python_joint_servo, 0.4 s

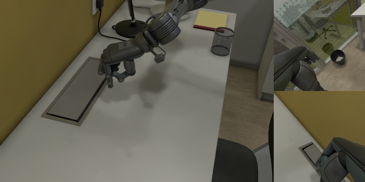R joints -1 66 102 20 -81 71, 508 -754 101, 4 -19 -98, 51 -84 18, 0, tips 25 52 95, 21 56 148, 7 52 89, -12 48 79, -26 46 71. L joints 42 18 102 15 -105 14, 728 265 203, 0 0 -100, -100 0 0, 114, tips 18 13 147, 25 -124 148, 5 -125 149, -15 -125 145, -33 -123 122. Torso joints 697. Camera 1297 -307 744, -73 -33 -59, -45 89 5
right.servo_j([-0.017, 1.144, 1.780, 0.346, -1.406, 1.239])
right.gripper.move(0.000)
right.move_thumb(0.025, 0.052, 0.095)
right.move_index(0.021, 0.056, 0.148)
right.move_middle(0.007, 0.052, 0.089)
right.move_ring(-0.012, 0.048, 0.079)
right.move_little(-0.026, 0.046, 0.071)
left.servo_j([0.729, 0.311, 1.785, 0.258, -1.836, 0.253])
left.gripper.move(0.114)
left.move_thumb(0.018, 0.013, 0.147)
left.move_index(0.025, -0.124, 0.148)
left.move_middle(0.005, -0.125, 0.149)
left.move_ring(-0.015, -0.125, 0.145)
left.move_little(-0.033, -0.123, 0.122)
torso.move(0.697)

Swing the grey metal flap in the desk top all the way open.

right.servo_j([-0.002, 0.977, 1.626, 0.013, -1.378, 1.414])
right.move_thumb(0.026, 0.053, 0.096)
right.move_index(0.021, 0.057, 0.148)
